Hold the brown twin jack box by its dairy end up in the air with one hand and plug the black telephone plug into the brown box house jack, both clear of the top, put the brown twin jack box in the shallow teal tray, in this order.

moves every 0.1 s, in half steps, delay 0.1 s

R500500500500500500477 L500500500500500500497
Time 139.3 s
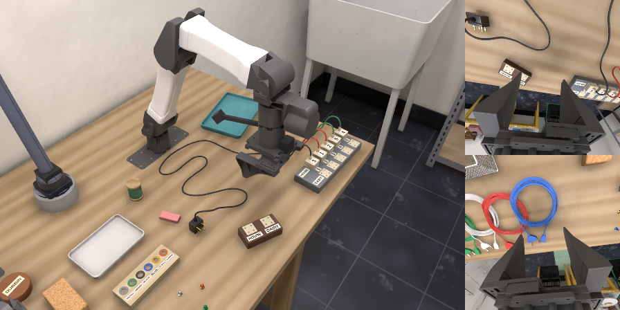C542 R424670302501600500560500580075 L513669422499600500560500580075

R507500503 L500500498500498500500
R520500510496500499500 L501500496500494500500
R541500522494502499500 L502500492498488502500
R560498536490502498500 L502502488495482503500
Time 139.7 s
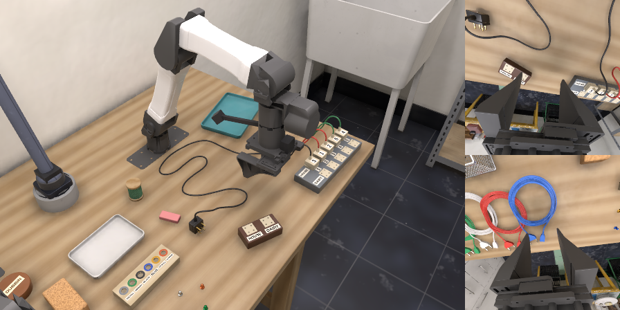C542 R428670304501600498560501580052 L513669421499600499557501582072

R576498549488502498500 L503502482495476503500
R584500559487502495500 L504504478495472503500
R587500568487502495500 L505504474495468505500
R585502576487502493500 L507504475495468505500
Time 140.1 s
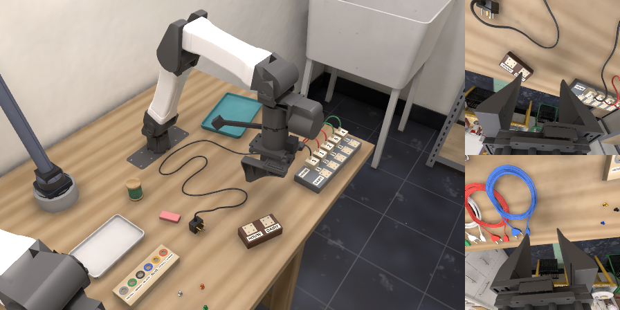C542 R443670314504599490561506579052 L514670417497600496542505591072

R580502581489502494500 L509504473495468505500
R573504586489502492500 L509504473495468505500
R568506591490502490500 L507504473495466507500
R563508594492502490500 L507504475495466507500
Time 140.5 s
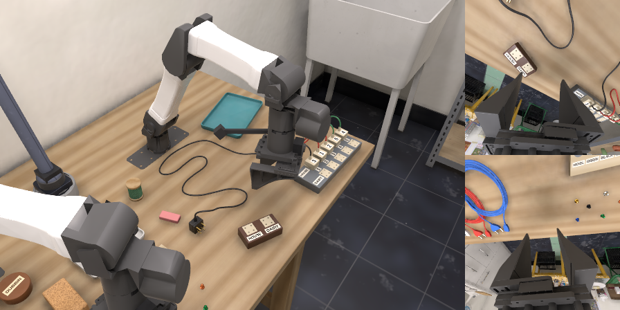C542 R458670330510598483563507578052 L515671413495600492522509597072

R561508595492502488500 L509506473495466507500
R557508597494502489500 L511506474495468507500
R550508599494502489500 L513506474497468507500
R543510602494504489500 L513508476496468509500
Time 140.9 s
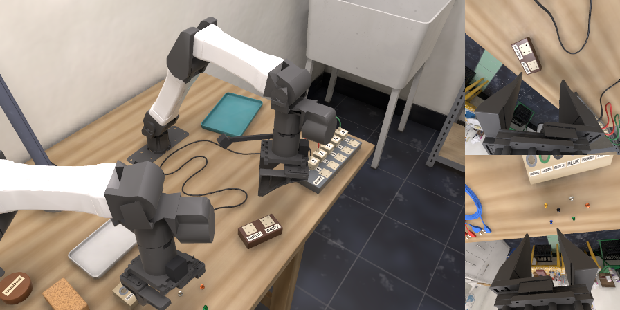C542 R468672348517596479564506577052 L517672408493599488501512599072

R538510607496504487500 L513510476498466510500
R531512610496502487500 L513512476498468510500
R527514611498502487500 L515512474498468510500
R523514611498502487500 L515514474498468510500
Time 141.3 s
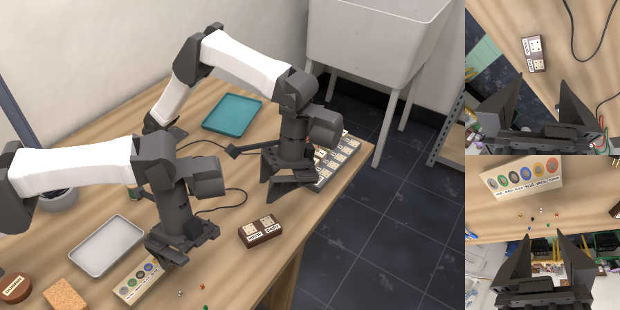C542 R475674368525594476566502575052 L519673404489598485480513597072

R519516612500502488500 L515520474500468512500
R513520611500500490500 L515526476502468513500
R506528607500500492500 L514532480504472513500
R499534598499502494500 L511536484506476513500
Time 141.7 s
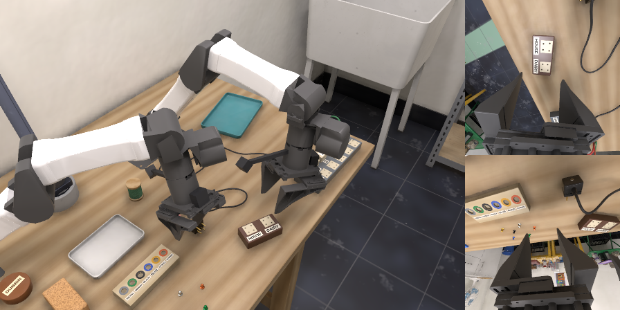C542 R478677389531592476566497575052 L522678399485597483460509591072

R496536575499502496500 L508536489506482511500
R495536548498500500500 L505530493504490509500
R495528526 L503522496503496505500
R496520511499500504500 L502512498502498502500
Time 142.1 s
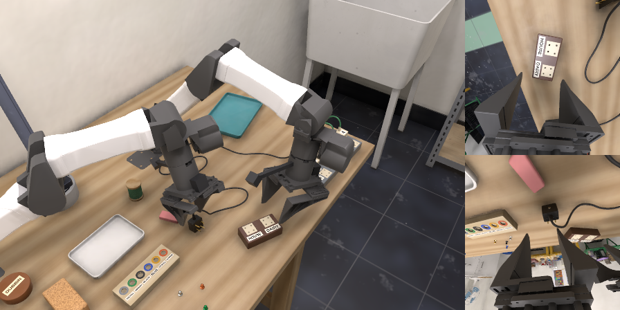C542 R478682399534591475566496575052 L523683398480597485453504588072

R495512505
hold
hold
R492508498
R494500501502500502500
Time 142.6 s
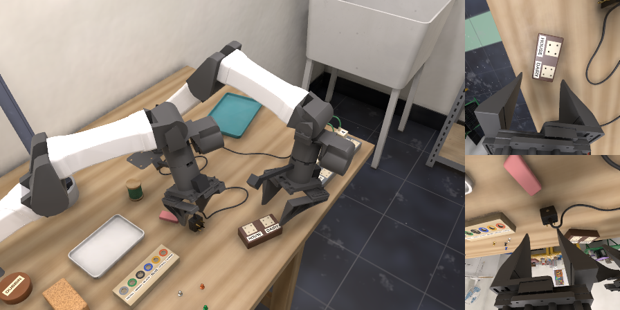C542 R478683400534591475567495574052 L523684398480597485453503588072

R497490504504498501500
R502472502507500495500
R504460509510500492500
R497462518510500492500
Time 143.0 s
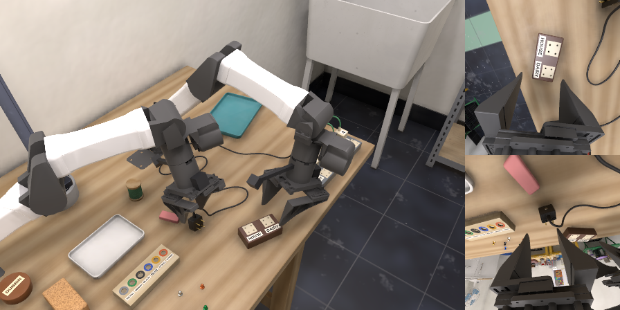C542 R479680400536591478567492574052 L523684398480597485453503588072

R486476528
R483490525
R483500523502500502500
R491500515
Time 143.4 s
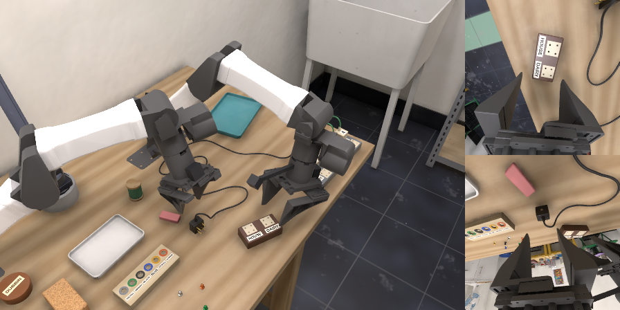C542 R476676404538590481566488574052 L523684398480597485453503588072

hold
hold
hold
R500506500 L500504500
R500512498500502502500 L500510500502498502500
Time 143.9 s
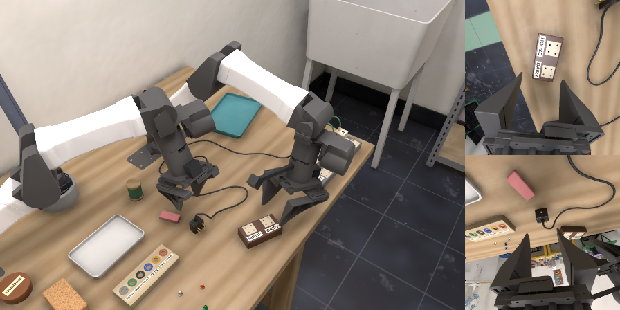C542 R476676406538591481566488574052 L523684398480597485453503588072

R502522498 L500516502503498507500
R504528499499504504500 L500522502504498509500
R508540500 L498528500504498509500
R511546498499504504500 L498534500504498509500
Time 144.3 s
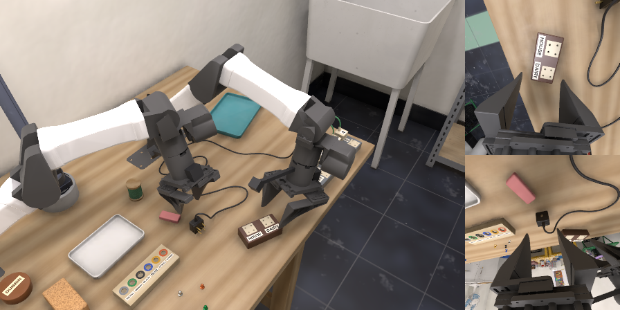C542 R476679405536591480567489573052 L523686398477596487452500588072

R513552496499504504500 L498538500505498507500
R513554494 L498540500
R511548494 L500534500
R509538494 L498530500500500502500
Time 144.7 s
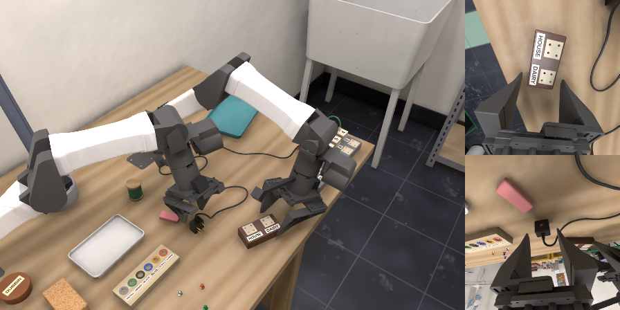C542 R478688405533592479569491572052 L522693398473596489451496587072

R507528495 L500522500
R507516497 L498514498
L500508500
hold
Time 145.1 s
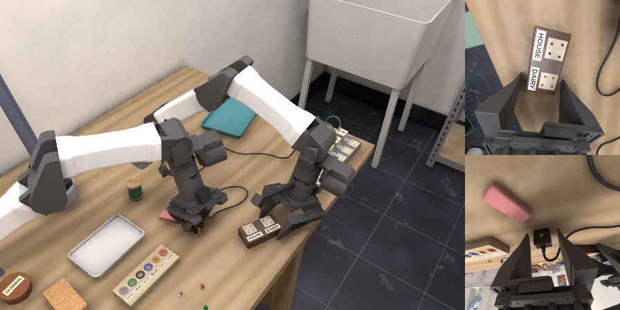C542 R480694404533592479569492571052 L522697398472595489451496587072

hold
R500500500500500500460 L498502500500500500460
R500500500500500500460 L500502500500500500460
R500500500500500500460 L502502498500500500460
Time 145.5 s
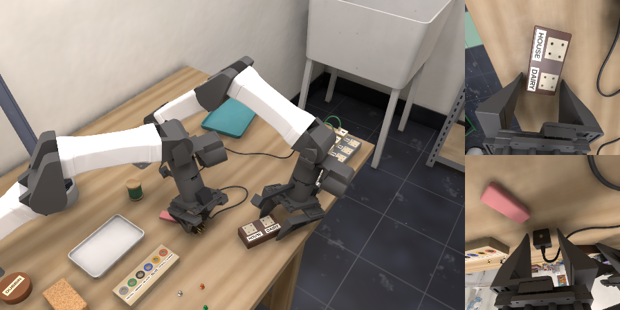C542 R480695404533592479570491571048 L522697398472595490452495587061

R500500500500500500470 L503500494498500500490
L505500497498498500490
L503502496498500500490
hold
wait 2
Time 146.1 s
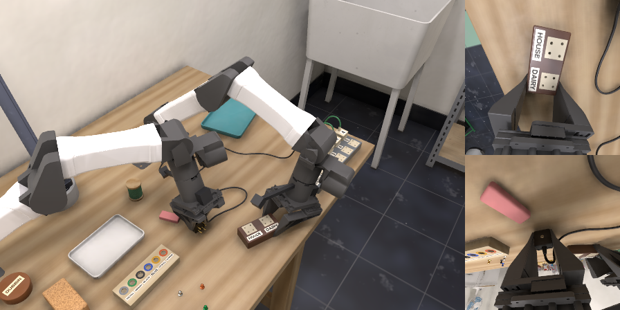C542 R480694404533592479570491571030 L522697399472595490451494587050

hold
R500482500500498498500 L501500496
R498464500500496498500 L501496496
R488446500494486499500 L503494496
R474438499486476499500 L503492496
R464444495479470502500 L501486496
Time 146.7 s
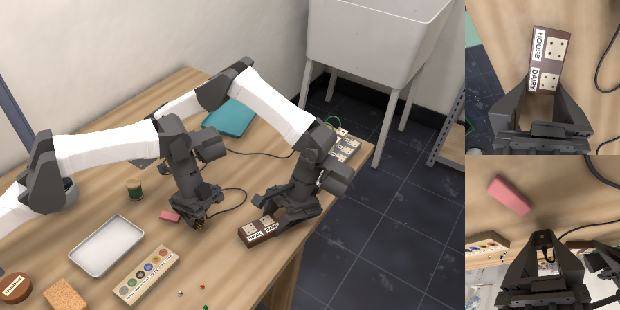C542 R479688404535591479565492575030 L522697398472595490451495587050

R460458494476466506500 L497484495
R461472492476464510500 L494480497500498500500
R461480492475464511500 L493478495
R463482491475466511500 L489474492
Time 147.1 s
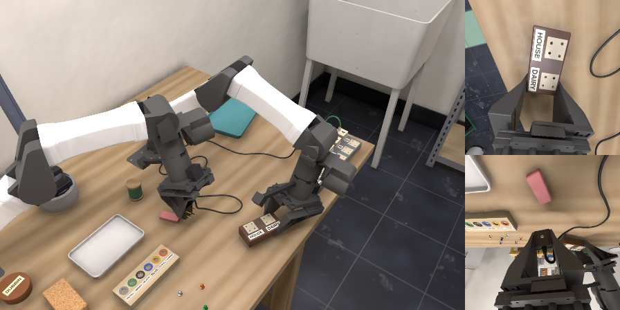C542 R472681403536589474550505586030 L522695398472596490451495587050

R463482489473466511500 L487472491498498502500
R468484488473466511500 L483470491
R468484488473466511500 L482468488500496502500
R470486486475466513500 L478468488500496502500
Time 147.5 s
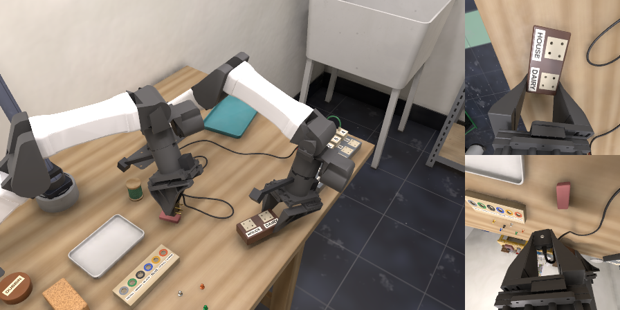C542 R465678401536587467526525593030 L520690396473596489451496587050

R472486484475466513500 L474470489
R472486484473466513500 L472472488498496502500
R474484485473466513500 L470474488500496502500
R476484485473466515500 L469474490500496502500
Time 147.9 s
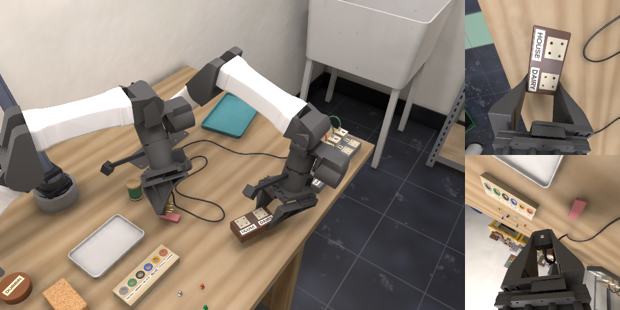C542 R459675398536584460503541591030 L516685394473596489449496586050

R478484486475466515500 L469474490500496502500
R479484484475466515500 L467476492500496502500
R481484484473466515500 L467478492500496502500
R482484486473468515500 L465478491499496504500
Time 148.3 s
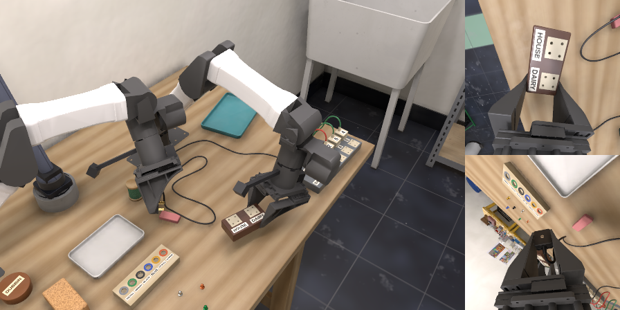C542 R455673396537581455479555581030 L511681393474596489447495585050

R484482487473468515500 L467478492497496504500
R486480487475468515500 L467480492498496502500
R489482486472468517500 L465482493500496502500
R491482486472468517500 L463484493500494502500
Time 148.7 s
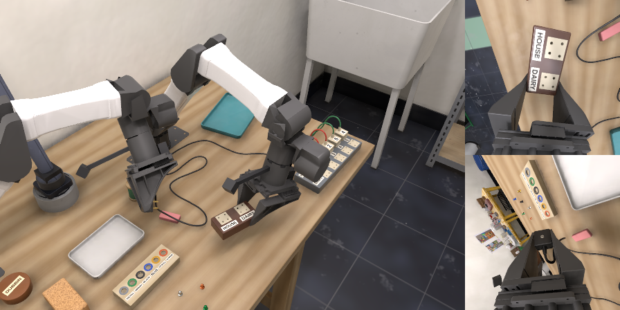C542 R452670394539577450460563567030 L506678392474596488445495584050

R490480488472468517500 L462484495
R492480490472468517500 L462486495498496502500
R494480491472468519500 L464486497498496502500
R496480491472470519500 L464488499499496504500
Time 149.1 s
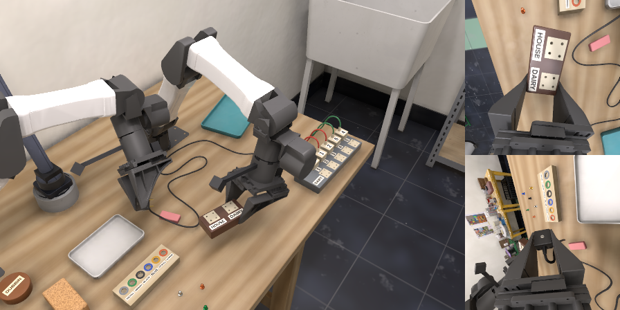C542 R450667392541573445442567546030 L500676391474596487443495582050

R496480491472470517500 L464490499499496504500
R498480491472470517500 L462490499497496504500
R499480494470470519500 L462490499498494502500
R501480496470470519500 L461492501
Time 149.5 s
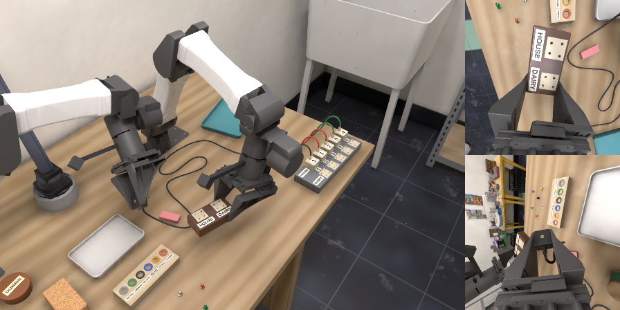C542 R449664390544567440426564518030 L493674391473595486441495581050

R503480496470470519500 L461494501500496502500
R505482497472470519500 L461494503497496504500
R506482499472472519500 L461494503497496504500
R506484499470472519500 L463496503497496504500
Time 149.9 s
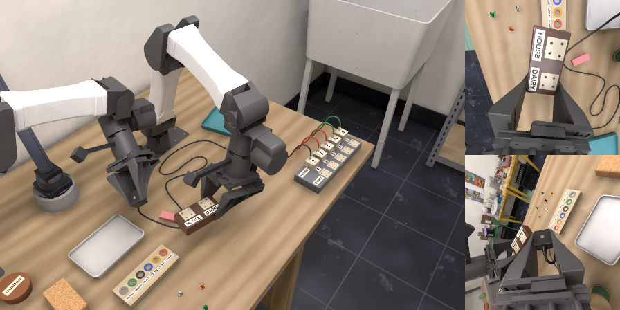C542 R450661390547562437418557495030 L487674392473595486439495579050

R508484500470472519500 L464498505500496502500
R510484500470472519500 L466498506500496502500
R512484502469472521500 L468498506498496502500
R514486503468474520500 L471500504498496502500
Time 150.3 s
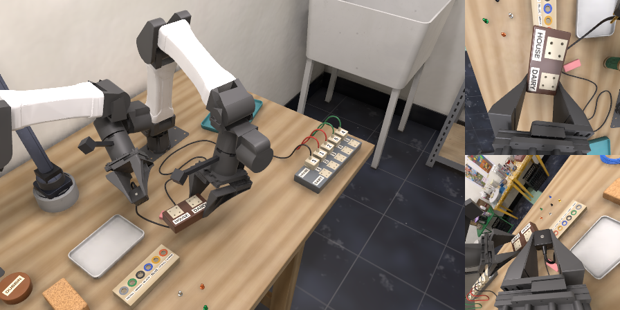C542 R451658390551556435415541468030 L480674393473595485438494578050

R516486503468474520500 L473500505
R520486502468474518500 L477498504
R524490501468476518500 L479498502497498504500
R533492498468478518500 L484498501
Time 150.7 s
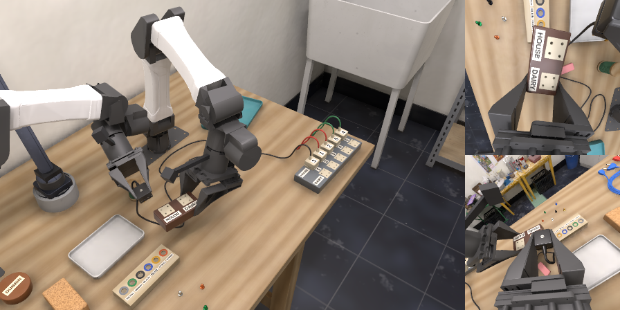C542 R454656390555550433417523450030 L476674395473595485437494577050

R540494492470480517500 L486498499
R544494484475484511500 L490498500500498502500
R540496483484490507500 L492498498
R529496487491496502500
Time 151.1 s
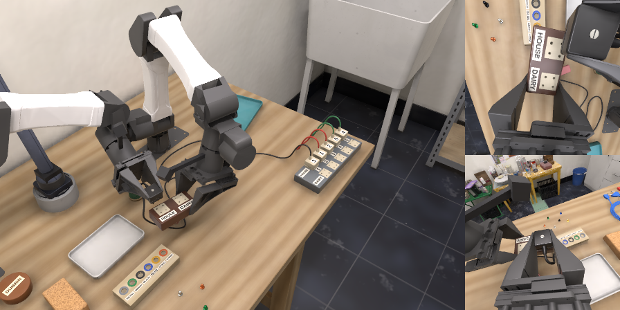C542 R461655388559543431423503436030 L473675395472595485436494576050

hold
hold
hold
R499500504498500498500
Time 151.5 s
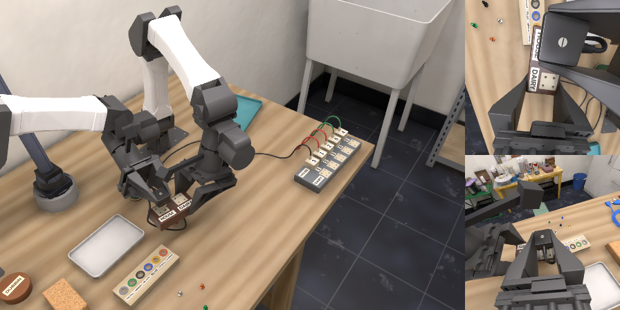C542 R464655387559542431423501436030 L473675395472595485436494576050

R497502506499500496500
R494506509497500493500
R492510511496500491500
R494516509496500491500
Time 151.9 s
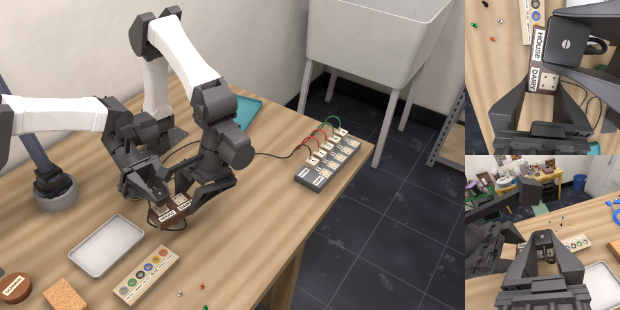C542 R463657388560539430423503436030 L473675395472595485436494576050

R499518506
R501516504
R502512502
hold
